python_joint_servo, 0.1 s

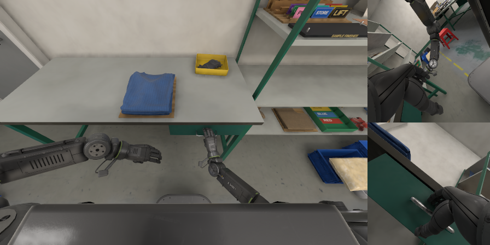R joints -2 22 -41 79 -124 -44 145, 487 -125 45, 88 14 -46, 45 8 89, 64, tips 12 1 105, 17 78 105, 3 78 105, -11 77 103, -23 76 91. L joints 49 78 -85 137 92 -32 -50, 288 141 174, 7 -19 -98, 1 98 -19, 66, tips 12 -1 105, 17 -79 106, 3 -79 105, -11 -79 102, -23 -78 91. Torso joints 663. Base. Head 0 54. Camera 123 1 685, 58 0 -81, 0 -100 0
right.servo_j([-0.032, 0.387, -0.709, 1.381, -2.165, -0.763, 2.531])
right.gripper.move(0.064)
right.move_thumb(0.012, 0.001, 0.105)
right.move_index(0.017, 0.078, 0.105)
right.move_middle(0.003, 0.078, 0.105)
right.move_ring(-0.011, 0.077, 0.103)
right.move_little(-0.023, 0.076, 0.091)
left.servo_j([0.864, 1.358, -1.476, 2.386, 1.599, -0.558, -0.878])
left.gripper.move(0.066)
left.move_thumb(0.012, -0.001, 0.105)
left.move_index(0.017, -0.079, 0.106)
left.move_middle(0.003, -0.079, 0.105)
left.move_ring(-0.011, -0.079, 0.102)
left.move_little(-0.023, -0.078, 0.091)
torso.move(0.663)
base.move(0.000, 0.000, 0.000)
head.move(-0.002, 0.951)

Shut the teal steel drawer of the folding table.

right.servo_j([-0.102, 0.420, -0.710, 1.458, -2.156, -0.773, 2.503])
right.gripper.move(0.081)
right.move_thumb(0.012, -0.005, 0.104)
right.move_index(0.017, 0.083, 0.105)
right.move_middle(0.003, 0.096, 0.103)
right.move_ring(-0.012, 0.096, 0.100)
right.move_little(-0.023, 0.082, 0.089)
left.servo_j([0.864, 1.358, -1.476, 2.387, 1.598, -0.557, -0.877])
left.gripper.move(0.081)
left.move_thumb(0.012, 0.011, 0.104)
left.move_index(0.017, -0.089, 0.104)
left.move_middle(0.003, -0.089, 0.105)
left.move_ring(-0.011, -0.089, 0.102)
left.move_little(-0.023, -0.087, 0.086)
